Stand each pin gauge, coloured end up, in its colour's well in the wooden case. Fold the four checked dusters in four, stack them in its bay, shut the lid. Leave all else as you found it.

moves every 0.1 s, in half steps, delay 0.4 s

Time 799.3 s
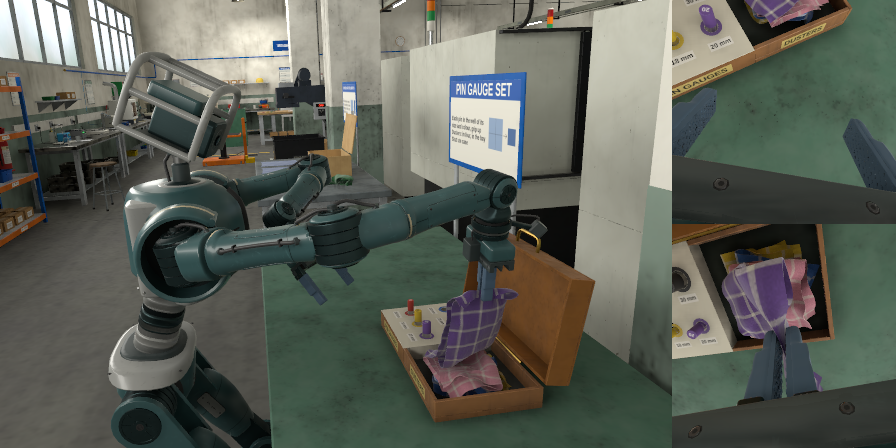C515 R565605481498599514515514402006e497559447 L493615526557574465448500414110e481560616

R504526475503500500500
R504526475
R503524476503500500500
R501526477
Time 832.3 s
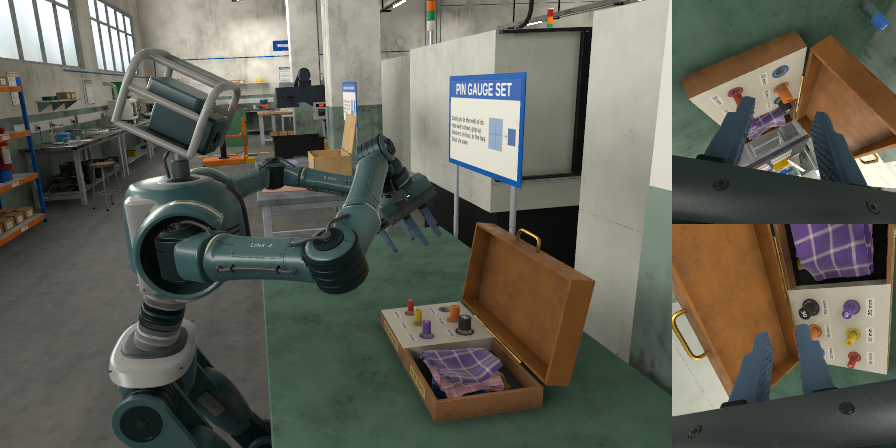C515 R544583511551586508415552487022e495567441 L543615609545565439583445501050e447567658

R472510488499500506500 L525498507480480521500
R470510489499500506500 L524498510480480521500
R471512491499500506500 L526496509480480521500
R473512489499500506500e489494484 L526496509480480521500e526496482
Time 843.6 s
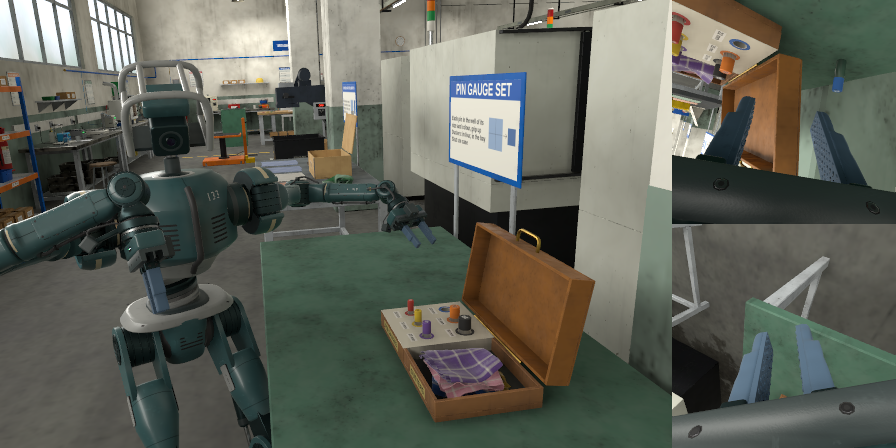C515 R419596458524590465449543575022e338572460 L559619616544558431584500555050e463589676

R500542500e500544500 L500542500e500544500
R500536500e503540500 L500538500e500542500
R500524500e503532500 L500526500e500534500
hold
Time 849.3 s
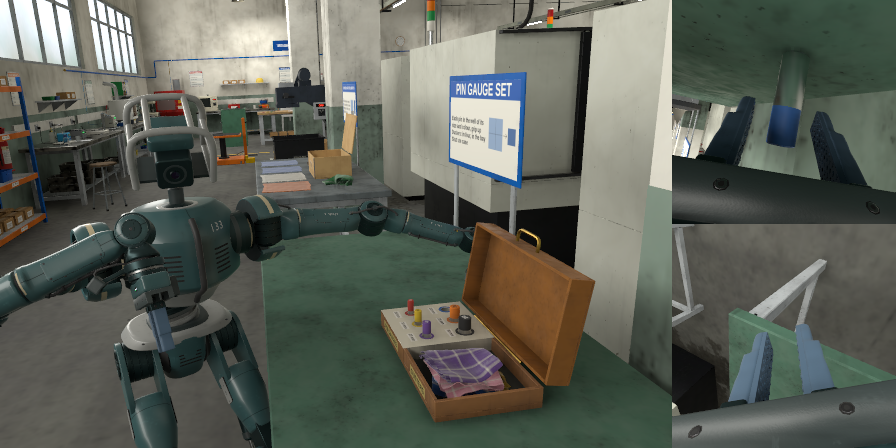C515 R419611458524590465449543575022e338589460 L618649584546556431583500556050e520597623

L500500500500500500460
L499500498500500500462
hold
hold
hold
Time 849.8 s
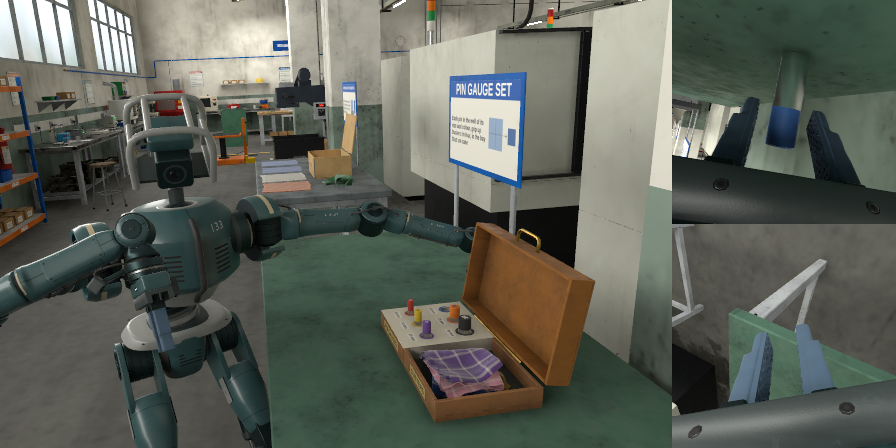C515 R419611458524590465449543575022e338589460 L618649584546556431583500556034e520598623

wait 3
L498494504
L496490505
L496486508
L496484508
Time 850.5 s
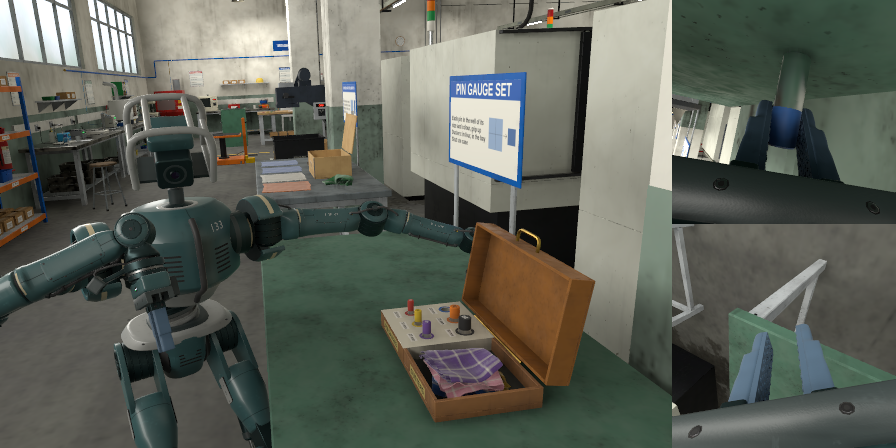C515 R419611458524590465449543575022e338589460 L618649584546556431583500556021e520597623

L487480519
L477474530
L472472537
L469474536
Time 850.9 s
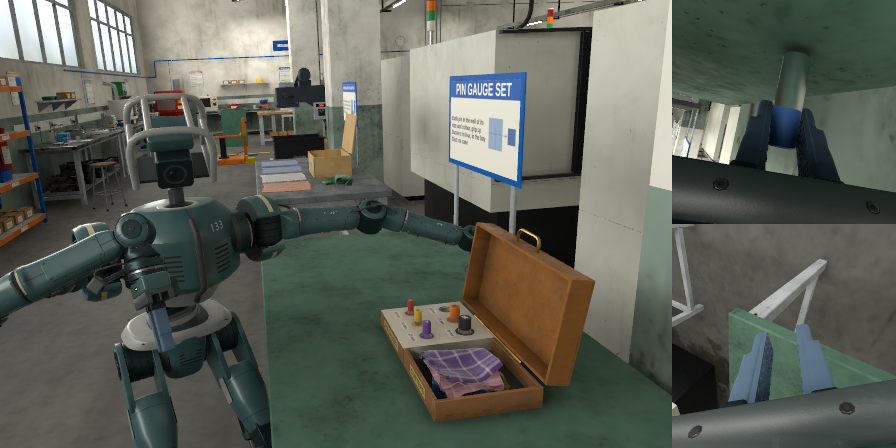C515 R419611458524590465449543575022e338589460 L617647585546556431583500556021e519596626

L462478529498500501500
Re501500502 L452482522e455518568
L448486517
L447486518
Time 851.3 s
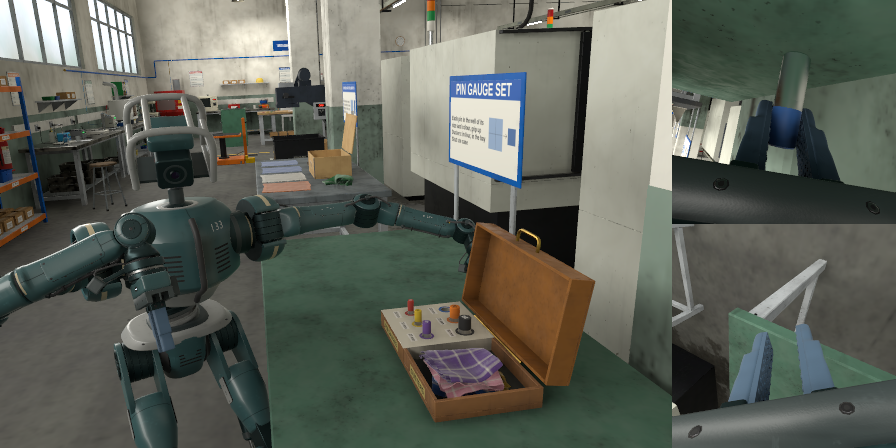C515 R419611458524590465449543575022e338589460 L612640592546556431583499556021e513595639

L448484517
L447484515
L442488504
L438490495
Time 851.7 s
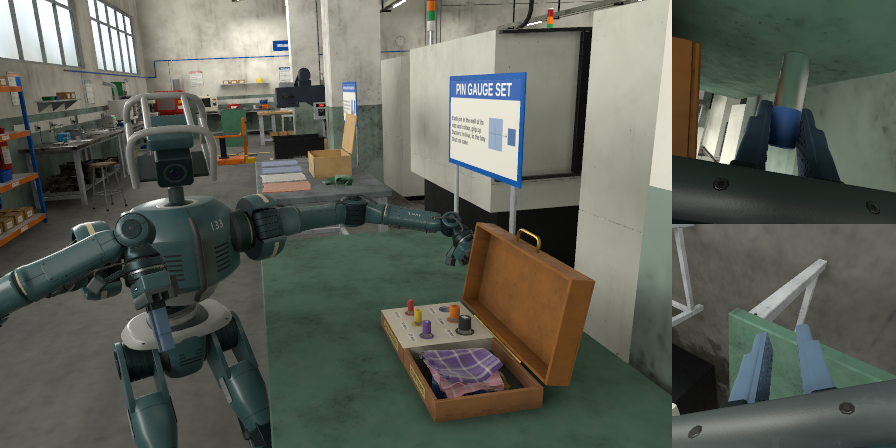C515 R419611458524590465449543575022e338589460 L603637596546556431583500556021e503599653

L434492490
L434492490
L433494488
L436492486500500500500
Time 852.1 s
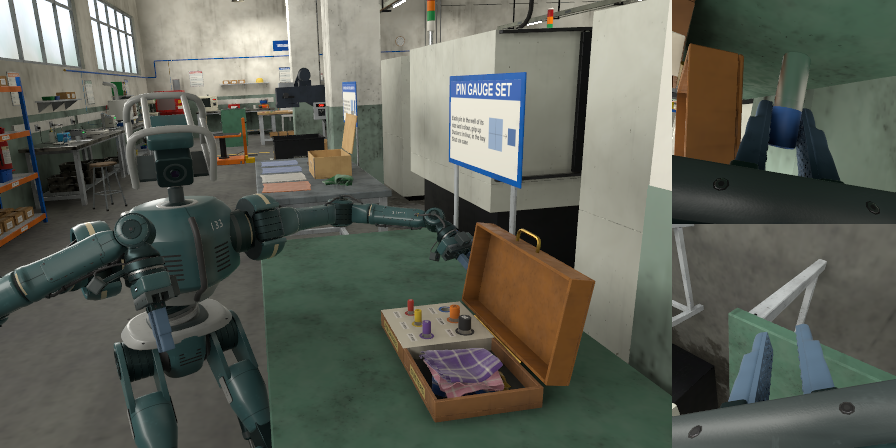C515 R419611458524590465449543575022e338589460 L591634598547556431583500556021e493600662

L451494476
L466496465
L475498457
L475498457
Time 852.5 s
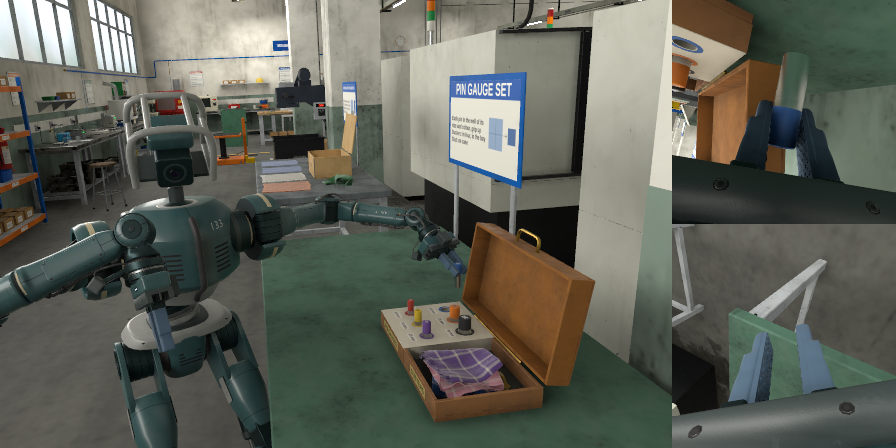C515 R419611458524590465449543575022e338589460 L577633596547556431583500556021e483599669

L473498458
L476498458e507490495
L487500453
L499502450
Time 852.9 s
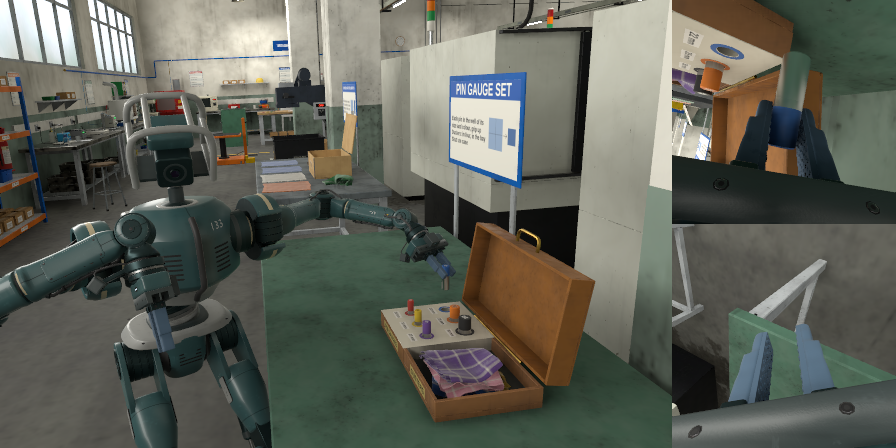C515 R419611458524590465449543575022e338589460 L569632589547556431583500556021e482595670

L504500446
L504502451
L504502461
L502504472
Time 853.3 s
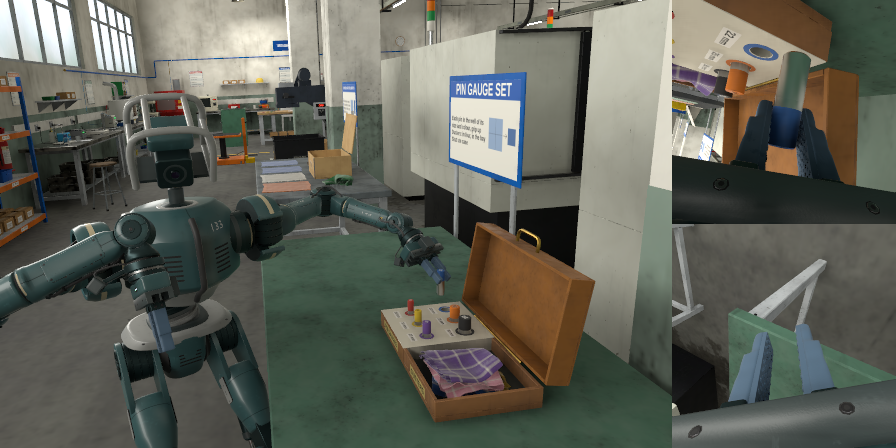C515 R419611458524590465449543575022e338589460 L565632579546555431583500556021e486592668

L504504478
L503506481
L502504486
hold
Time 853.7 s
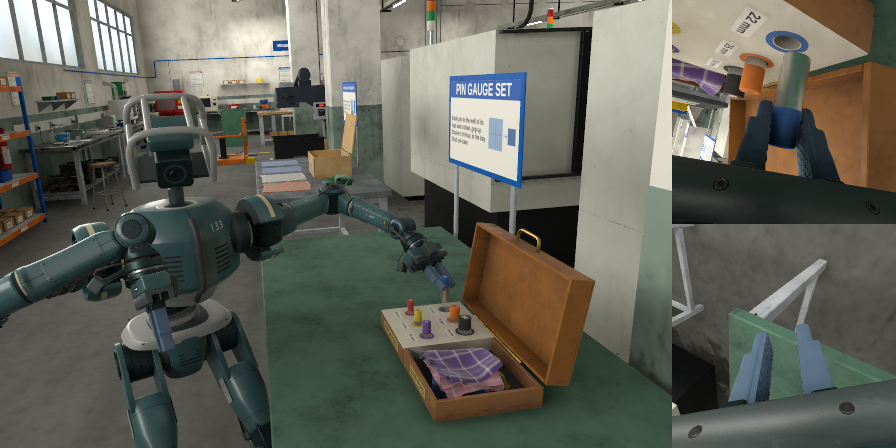C515 R419611458524590465449543575022e338589460 L566633569546555431583500555021e492591663

hold
hold
L498500501
L498502504502500499500
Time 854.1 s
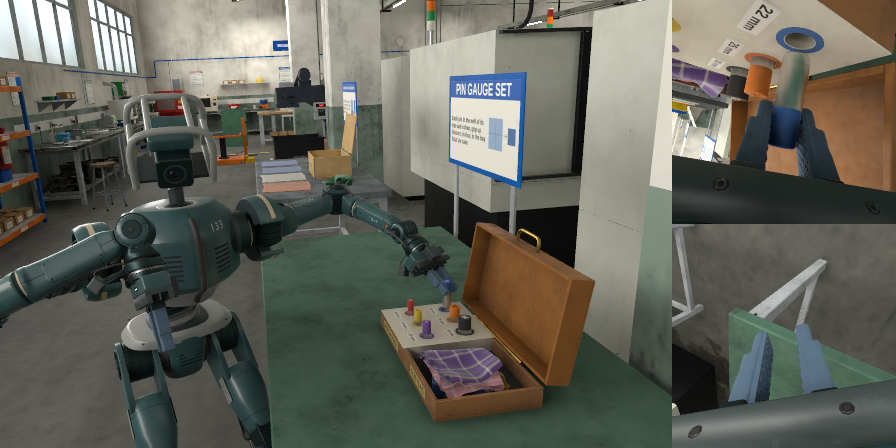C515 R419611458524590465449543575022e338589460 L566634566546555431583500555021e494590662

L496506505
L496506505
L495506503
L497508502
L498508501
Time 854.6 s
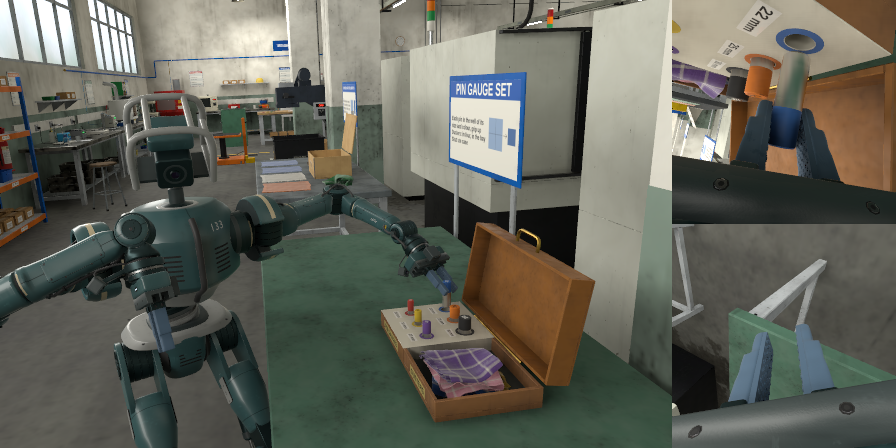C515 R419611458524590465449543575022e338589460 L566634567546556431583499555021e494590662

L500508500
L500508500
L500510500
L500510500
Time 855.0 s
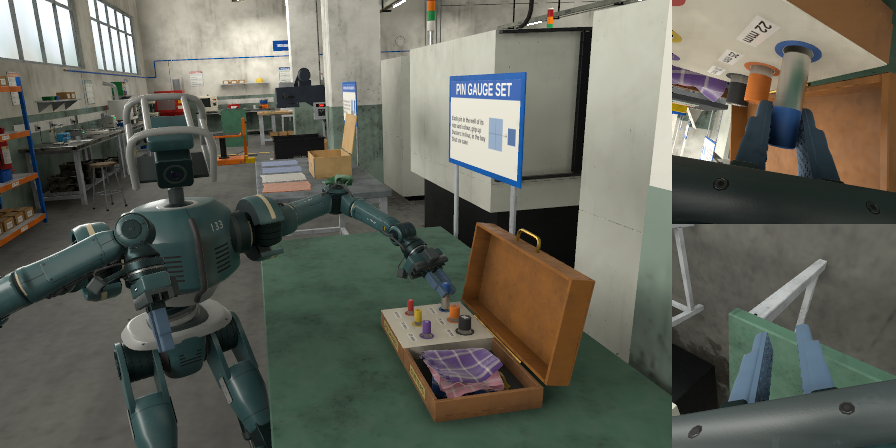C515 R419611458524590465449543575022e338589460 L565636567546556431583499555021e494590662

L500510500
L500510500
L500510500
L500510500
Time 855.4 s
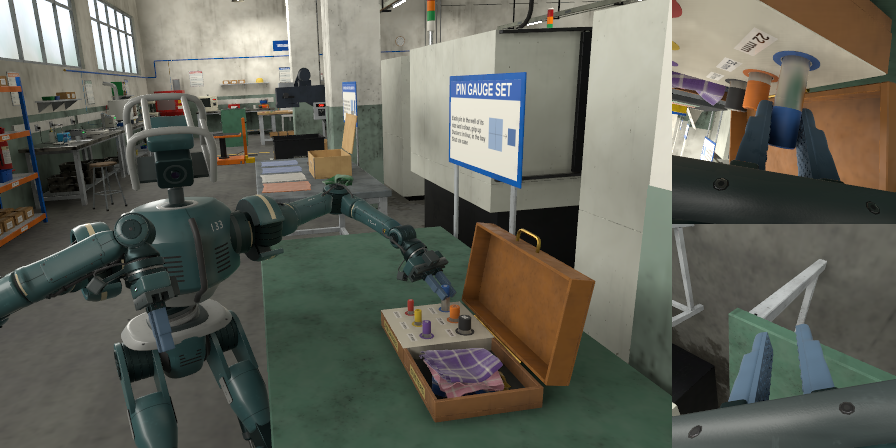C515 R419611458524590465449543575022e338589460 L565638567546556431583500555021e494590662

L500510500
L500510500
L500510500
L500510500
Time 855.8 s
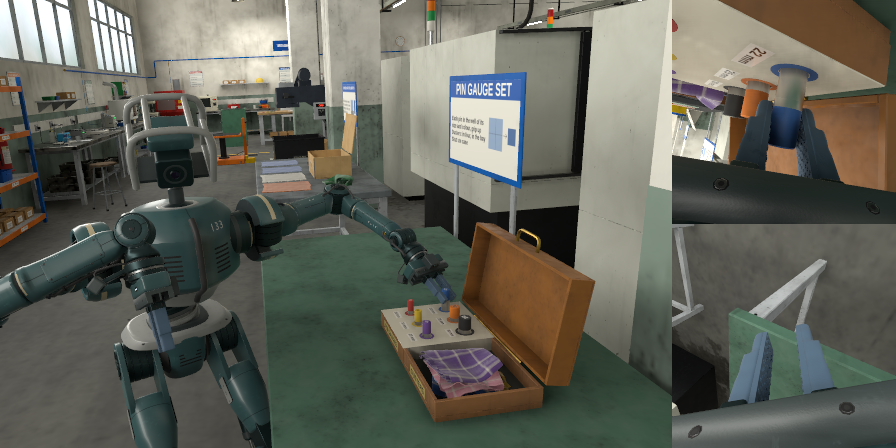C515 R419611458524590465449543575022e338589460 L565640567546556431583500555021e495590661

L500510500
L498510501
L498510501
L500512500
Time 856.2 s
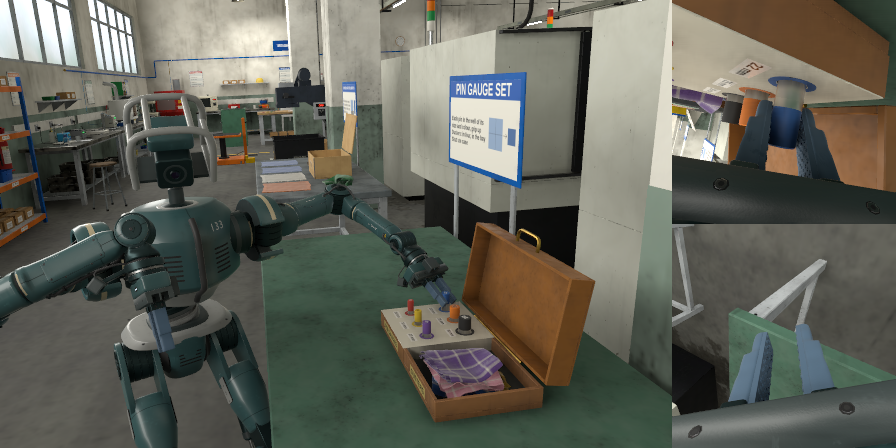C515 R419611458524590465449543575022e338589460 L566643567546556431583500555021e495590661

L501512502
L501512502
L500500500
hold
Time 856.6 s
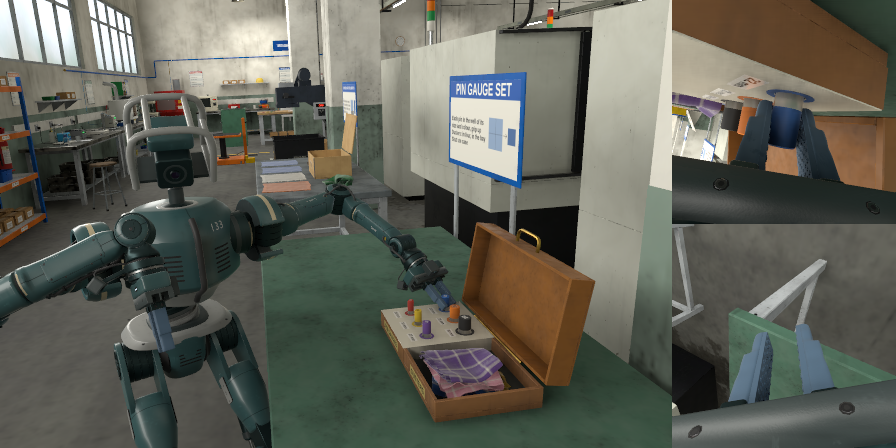C515 R418611458524590465449543575022e338589460 L565645567546555431583500555021e496590661

hold
hold
hold
hold
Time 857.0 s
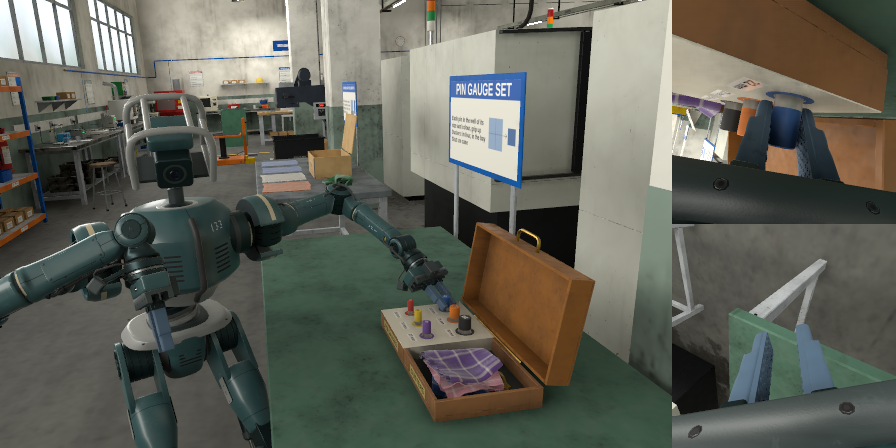C515 R419612458524590465449543575022e338589460 L566645567546556431583500555021e496590661

L500500500500500500515
hold
hold
hold
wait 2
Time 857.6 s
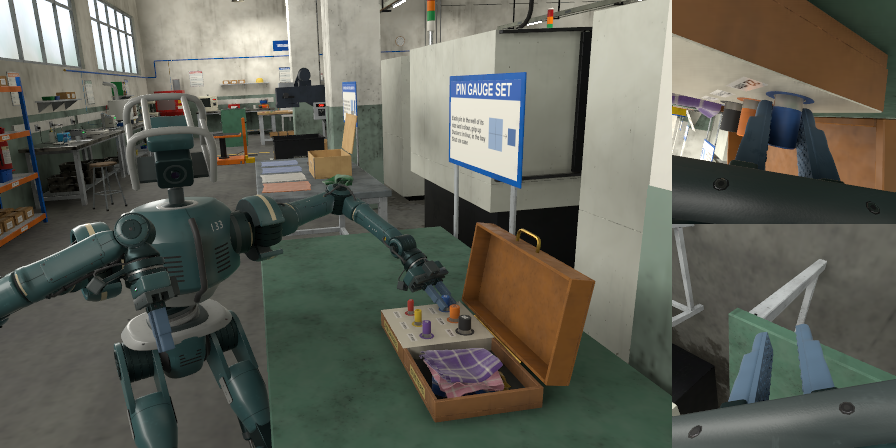C515 R418611458524590465449543575022e338589460 L565645567546556431583500555030e496590661

L496490505
L494478512
L490472514
L490472514
L490474514
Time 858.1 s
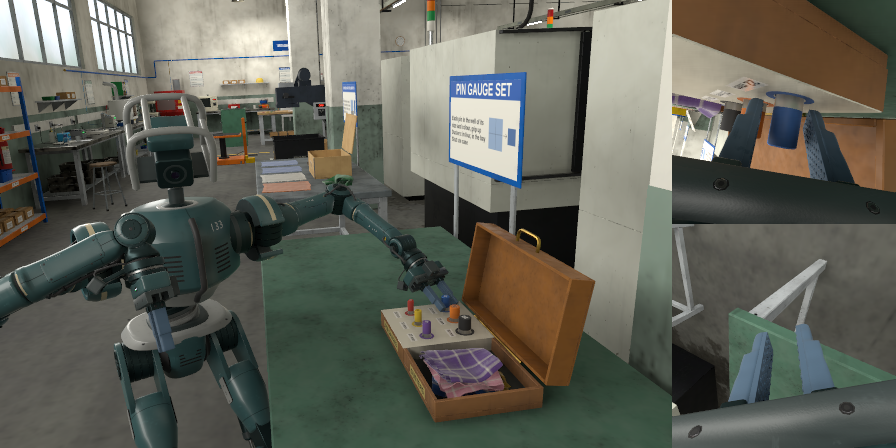C515 R419611458524590465449543575022e338589460 L565643568546556431583500555036e495590661

L491476511
L495484506
hold
hold
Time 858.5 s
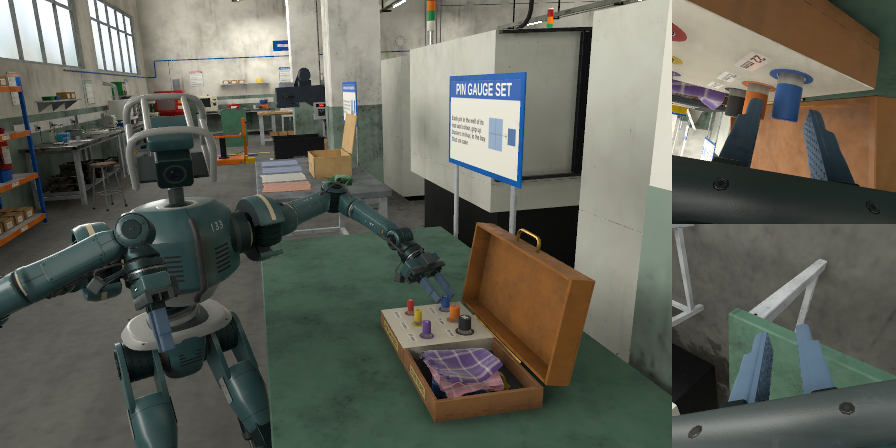C515 R419611458524590465449543575022e338589460 L563638570546556431583499556036e491589664

hold
L494478495512500496487
L486454490525500494500
L485442489531498493500e508490494
L485442489530498491500e515502490
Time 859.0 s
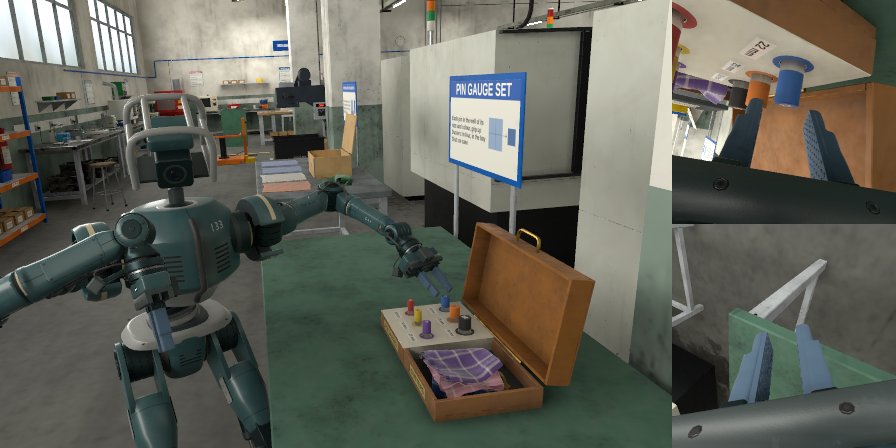C515 R419611458524590465449543575022e338589460 L563636571546556431583499555036e490589665

L485442489529500492500
L488442486529500492500
L504446475529500492500
L520448462529500492500
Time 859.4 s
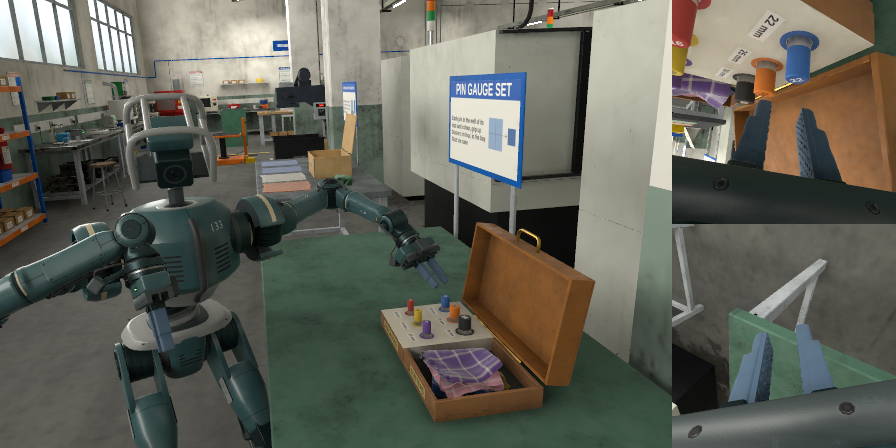C515 R418612458524590465449543575022e338589460 L560627569549565442583486555023e491587663

L530450455529500492500
L532448455529500492500
L532448455527500493500
L532448455527500493500
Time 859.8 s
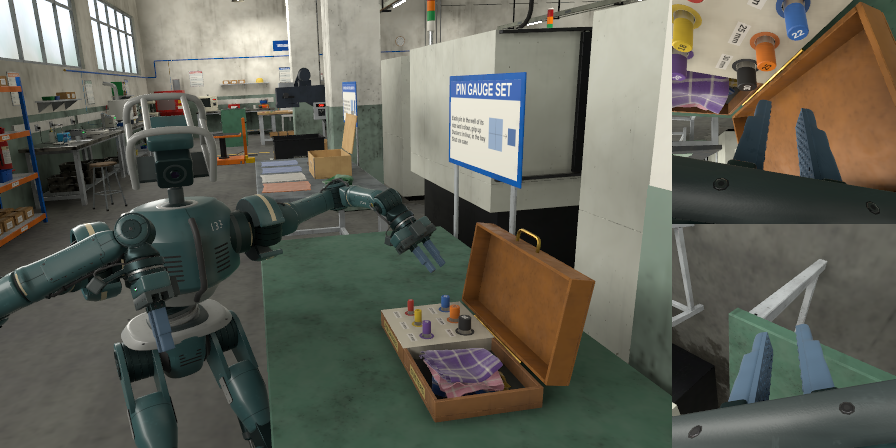C515 R418611458524590465449543575022e338589460 L559615565554572456581470550023e501588655

L531448457529500492500
L531446457529500492500
L531446457529498492500
L531448457526498492500
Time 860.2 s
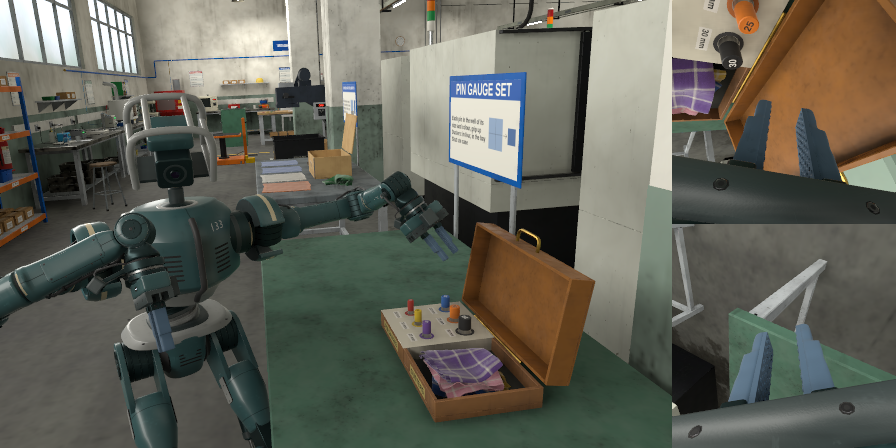C515 R419611458524590465449543575022e338589460 L566604555558576471579456542023e516594634

L535460463521500492500
L541476471518500495500
L544486476517500496500
L544486476515500494500
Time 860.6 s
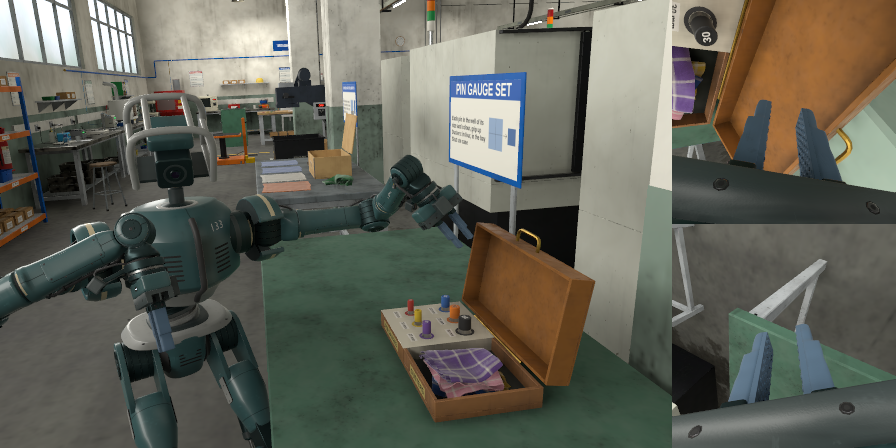C515 R419611458524590465449543575022e338589460 L573593546562577487577444532023e523592611

L544484476515500494500
L546484475514500495500
L546484475514500495500e489462449
L544484476515500494500e484458450
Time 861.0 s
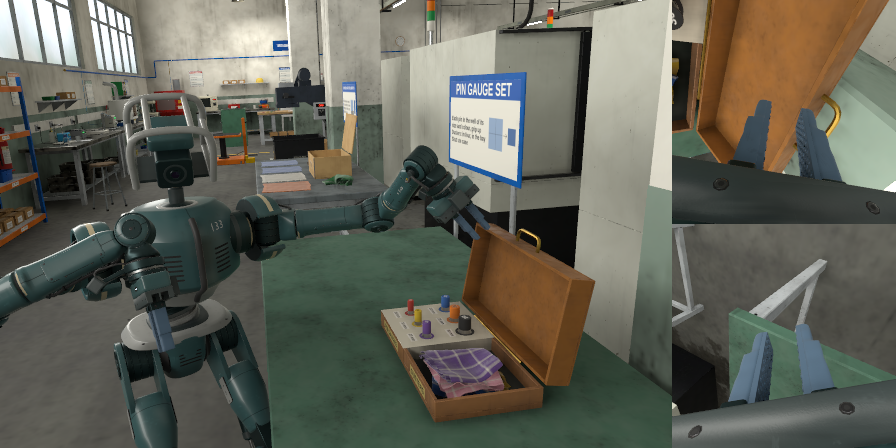C515 R419611458524590465449543575022e338589460 L581588540565576497574438524023e523588598

L544482476515502494500
L542484476513502494500
L526490484508500497500
L509498496
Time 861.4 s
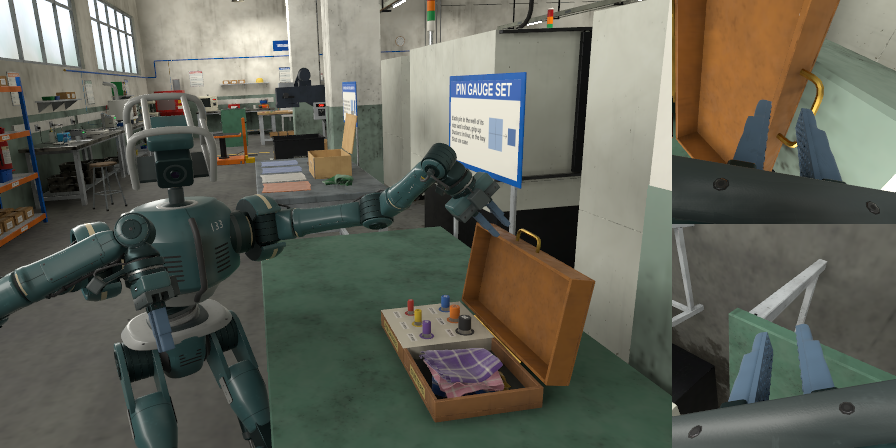C515 R419611458524590465449543575022e338589460 L591584534567574506572433517023e520580586

L503500500
hold
hold
hold
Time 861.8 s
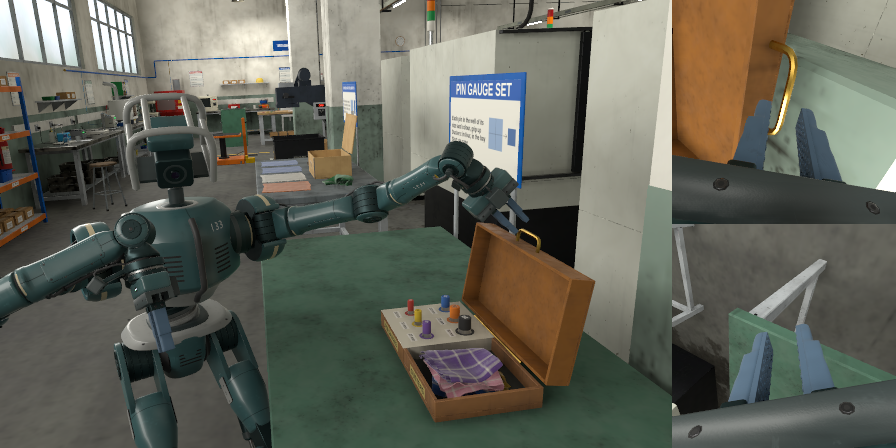C515 R418611458524590465449543575022e338589460 L597582530569571511571430511023e516575576

L503504500
L507508503
L510508503
L508508501
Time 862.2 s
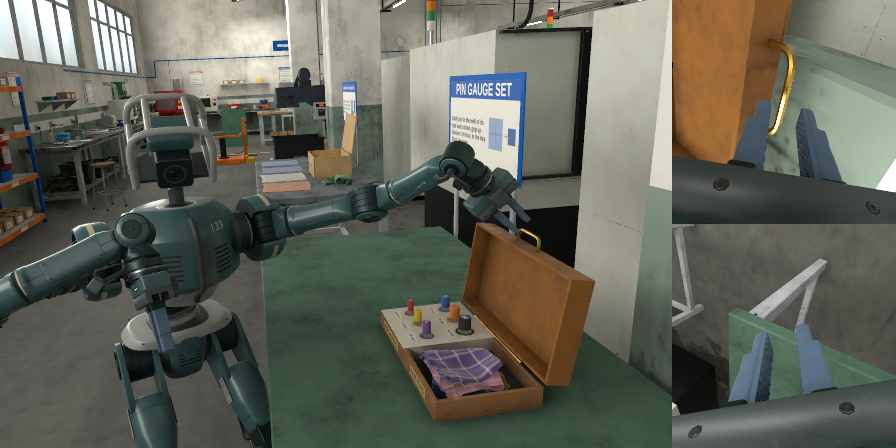C515 R418611458524590465449543575022e338589460 L598582530569571511570430511023e517575576

L507508500
L510508500
L511508502
L508508501
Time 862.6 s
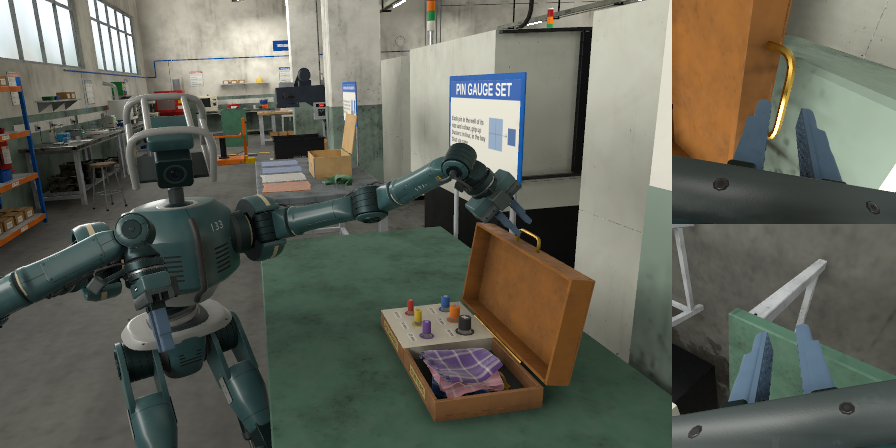C515 R419611458524590465449543575022e338589460 L599583531569571511570430511023e517576576

L508508501
L508508501
L508508501
L508508501
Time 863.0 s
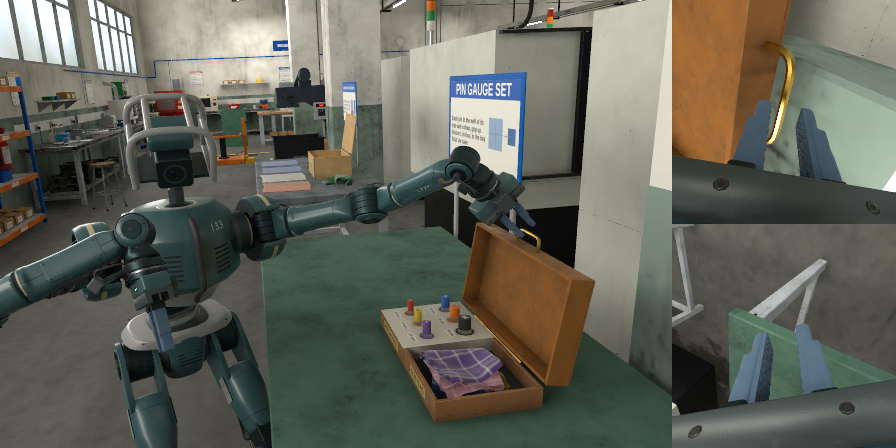C515 R418611458524590465449543575022e338589460 L601585531569571511570430511023e516576575

L508508501
L508508501
L508508501
L507508500
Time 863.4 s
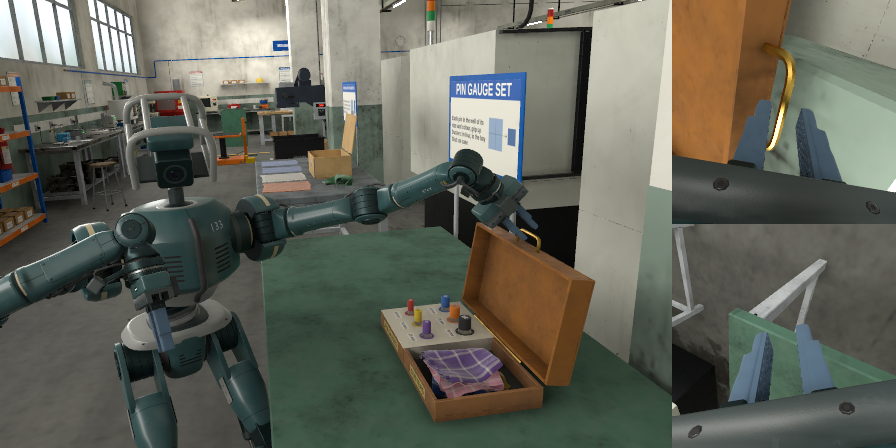C515 R419611458524590465449543575022e338589460 L603587531569571511570430511023e516576575

L507508500
hold
hold
L501500502
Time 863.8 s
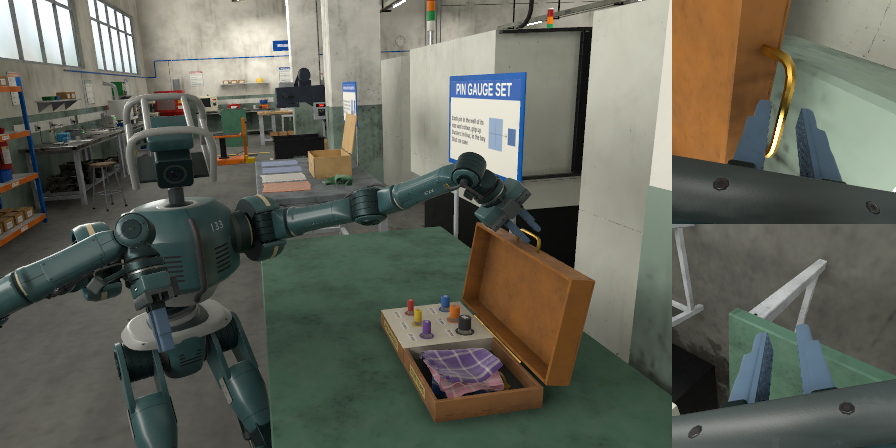C515 R419611458524590465449543575022e338589460 L605588532569571511570430511023e516577574

hold
hold
hold
L497500500500500500495
L496502501
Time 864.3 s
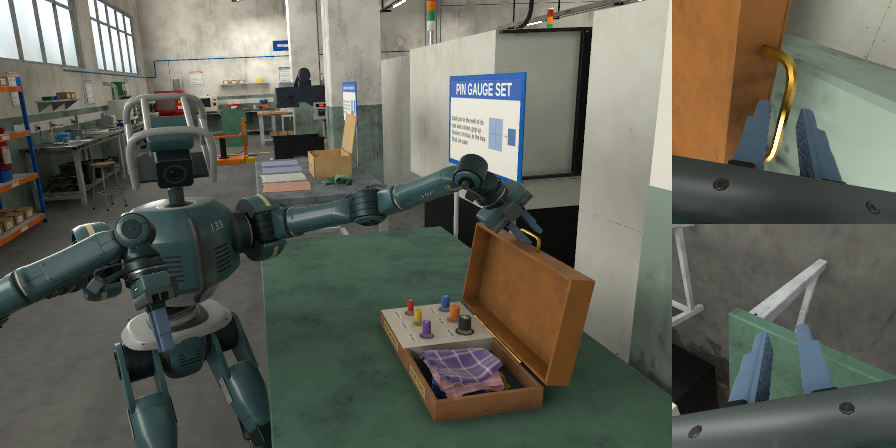C515 R418611458524590465449543575022e338589460 L605589532569571511570430511023e516577573

L498502501500500500495
hold
L500500500500500500496
hold
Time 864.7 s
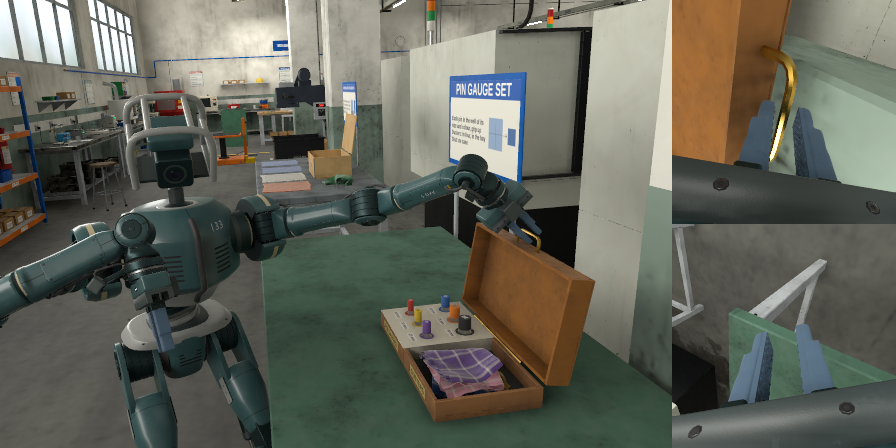C515 R418611458524590465449543575022e338589460 L605589532569571511570430511018e516577574

L500500500500500500497
hold
hold
L497498500
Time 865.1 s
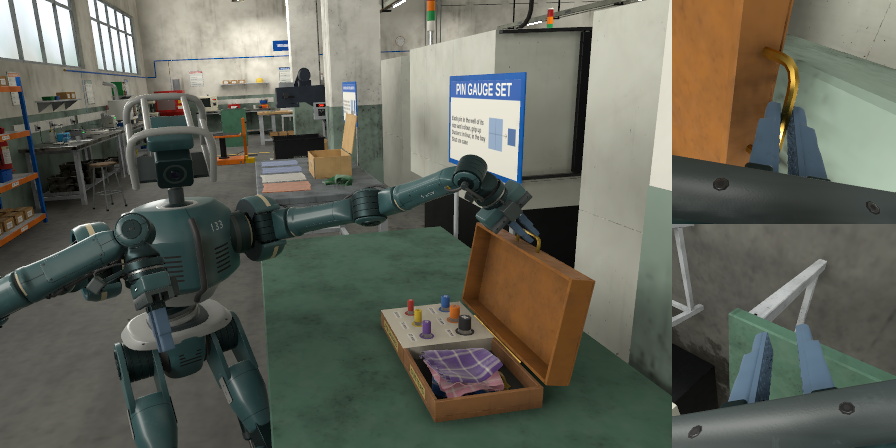C515 R418611458524590465449543575022e338589460 L605589532569571511570430511008e516577574

L492498499500502500500
L484496499
L479494498
L478494496
L475494496
